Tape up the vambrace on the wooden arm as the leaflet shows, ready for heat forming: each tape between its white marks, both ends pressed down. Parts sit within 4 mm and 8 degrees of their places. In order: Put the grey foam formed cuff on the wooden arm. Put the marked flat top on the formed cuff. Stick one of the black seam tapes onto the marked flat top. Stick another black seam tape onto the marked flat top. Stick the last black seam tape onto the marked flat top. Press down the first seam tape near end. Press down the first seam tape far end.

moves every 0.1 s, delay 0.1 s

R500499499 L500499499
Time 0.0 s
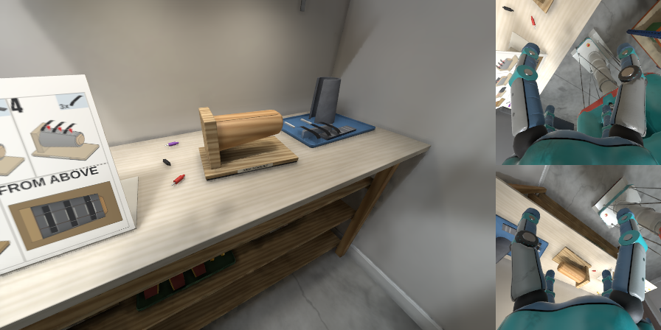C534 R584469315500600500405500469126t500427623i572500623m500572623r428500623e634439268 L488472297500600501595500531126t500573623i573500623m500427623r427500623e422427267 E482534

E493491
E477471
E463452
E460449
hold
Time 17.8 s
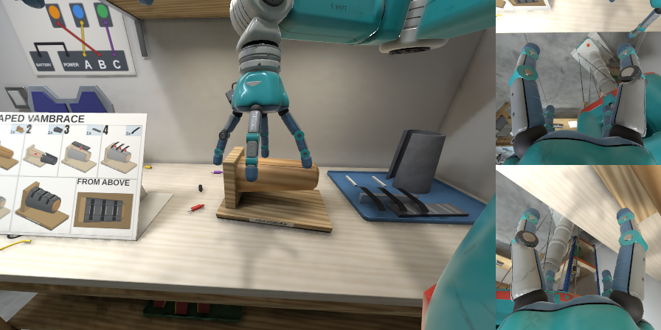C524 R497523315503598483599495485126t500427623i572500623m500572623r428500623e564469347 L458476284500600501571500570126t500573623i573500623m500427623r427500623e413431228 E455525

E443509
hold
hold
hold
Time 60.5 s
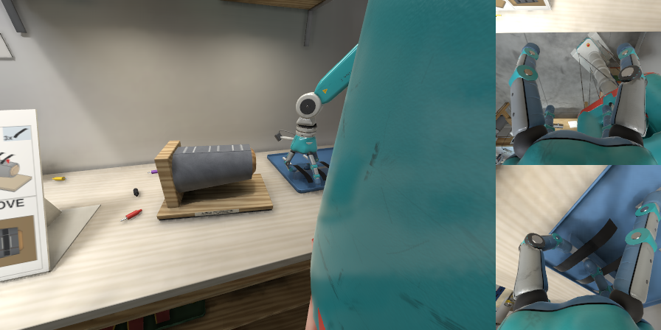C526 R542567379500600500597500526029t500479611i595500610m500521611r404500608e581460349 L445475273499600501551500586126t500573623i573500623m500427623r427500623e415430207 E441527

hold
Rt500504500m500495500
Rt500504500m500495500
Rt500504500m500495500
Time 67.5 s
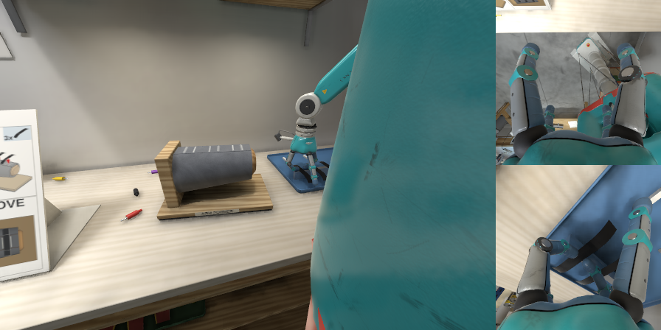C526 R542567380500600501597499526014t500490610i587500616m500517610r414500616e582461349 L445475273499600501551500586126t500573623i573500623m500427623r427500623e415430207 E441527

Ri495500503r506500503
R502501499
R503501499i499500501r504500502
R504501499i499500501r504500502
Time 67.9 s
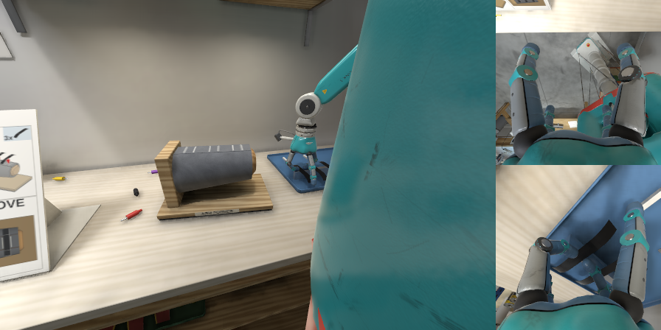C526 R542567380500600501597500526014t500490610i581500620m500517610r420500620e582461349 L445475273499600501551500586126t500573623i573500623m500427623r427500623e415430207 E441527

R504501499500500497500
R503501499501500494500i501500499r504500502
R502500499502500492500
R502500499502500491500
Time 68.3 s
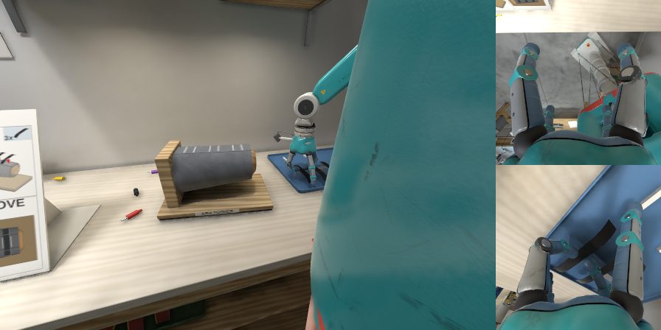C526 R542567380505600502596494526014t500490610i581500620m500517611r423500622e581462349 L445475273499600501551500586126t500573623i573500623m500427623r427500623e415430207 E441527

R502500499502500491500
R500498500502500492500t500503499i504500497m500496498
R500496500502500494500m500497499
R500495500501500496500t500502500
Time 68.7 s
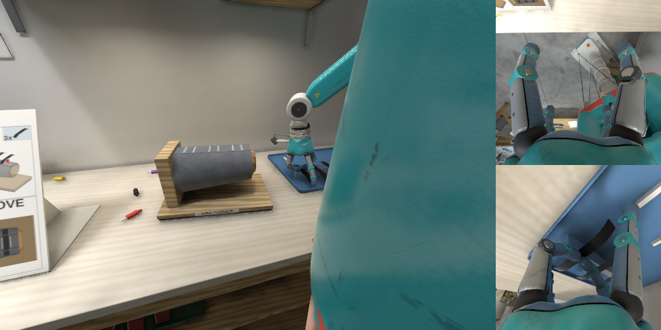C526 R543567380518598504595482526001t500495607i580500621m500510607r425500622e581465350 L445475273499600501551500586126t500573623i573500623m500427623r427500623e415430207 E441527

R500494499t500497504i508500495m500505505r495500497
R500495499500500500500t500501504i517500488m500501505r479500486
Rm500500504
Rm500497501
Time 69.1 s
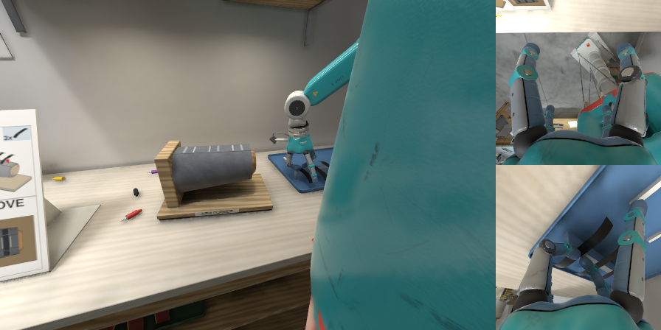C526 R543565380520598505595480526003t500495611i588500615m500511610r414500616e580465350 L445475273499600501551500586126t500573623i573500623m500427623r427500623e415430207 E441527

Rm500495500
R501494500500498501500m500495500
R501488500499494501500m500495500
R501486499498488502500
